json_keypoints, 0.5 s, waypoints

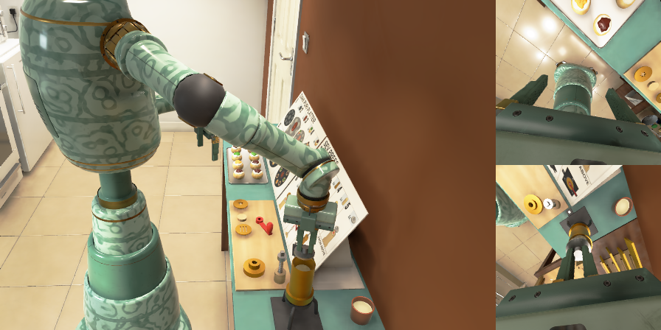R 271 -630 231, 0 0 -100, 70 -71 0, 15. L 346 35 142, 0 0 -100, 0 -100 0, 110. Base. Camera -252 -1186 881, 46 73 -51, 86 -51 4
{"right": {"points": [271.1, -630.0, 350.7, 258.5, -617.6, 230.7, 283.3, -642.6, 230.7]}, "left": {"points": [346.1, 35.0, 262.3, 346.1, -29.9, 142.3, 346.0, 100.1, 142.4]}, "base": [0.0, 0.0, 0.000]}

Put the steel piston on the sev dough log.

{"right": {"points": [269.2, -636.0, 345.9, 258.5, -626.9, 225.9, 278.7, -646.7, 225.9]}, "left": {"points": [346.5, 35.3, 262.4, 346.4, -29.6, 142.4, 346.4, 100.4, 142.4]}, "base": [-0.1, 0.1, 0.000]}
